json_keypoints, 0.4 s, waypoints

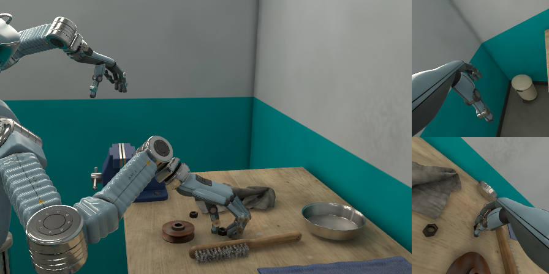R 333 -572 16, 1 0 -100, 56 -83 0, 18, tips 17 72 127, 25 107 127, 6 107 128, -11 105 122, -28 108 106. L 534 -14 252, 0 0 -100, -100 0 0, 108, tips 16 -23 126, 25 -155 127, 6 -155 127, -11 -156 122, -28 -156 103. Camera -475 -1027 500, 81 51 -27, 54 -84 3
{"right": {"points": [332.1, -571.9, 135.7, 322.1, -556.2, 15.6, 343.8, -588.0, 15.8], "thumb": [16.5, 72.0, 127.0], "index": [25.0, 107.4, 127.2], "middle": [6.4, 106.7, 127.6], "ring": [-11.2, 105.2, 122.5], "little": [-27.6, 107.8, 106.3]}, "left": {"points": [534.1, -13.7, 372.2, 469.8, -14.0, 252.4, 597.8, -13.9, 252.0], "thumb": [16.1, -22.9, 126.4], "index": [24.9, -155.2, 127.3], "middle": [6.5, -155.1, 127.3], "ring": [-11.4, -155.8, 122.5], "little": [-28.0, -155.7, 103.1]}}

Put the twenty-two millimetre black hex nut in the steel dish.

{"right": {"points": [332.0, -571.5, 134.0, 325.4, -561.3, 14.0, 338.8, -580.9, 14.0], "thumb": [16.3, 75.4, 126.7], "index": [24.0, 104.2, 127.3], "middle": [6.4, 105.3, 127.4], "ring": [-11.2, 101.7, 122.4], "little": [-27.6, 104.3, 106.3]}, "left": {"points": [534.2, -14.0, 372.1, 469.9, -14.2, 252.3, 597.9, -14.1, 251.9]}}
